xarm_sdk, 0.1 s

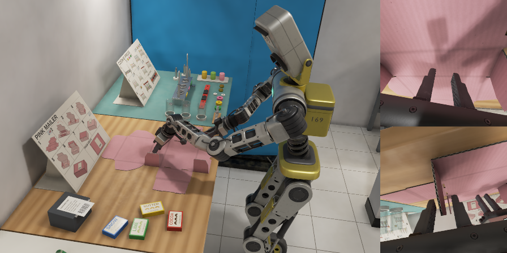R 390 -152 58, 80 1 -61, 0 100 1, 30. L 606 -13 36, 43 -15 -89, 34 94 1, 30. Base. Camera 235 1461 1099, 12 -84 -52, -99 -16 3
right.set_servo_cartesian([390.5, -152.1, 58.2, 179.2, 52.7, 179.7])
right.set_gripper_position(228)
left.set_servo_cartesian([605.5, -13.4, 35.8, 179.5, 26.9, 160.2])
left.set_gripper_position(231)
base.move(0.0, 0.0, 0.0)

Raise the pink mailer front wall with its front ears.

right.set_servo_cartesian([399.8, -151.6, 31.6, 180.1, 56.3, 180.4])
left.set_servo_cartesian([605.5, -13.3, 35.9, 179.7, 26.9, 160.3])
left.set_gripper_position(228)
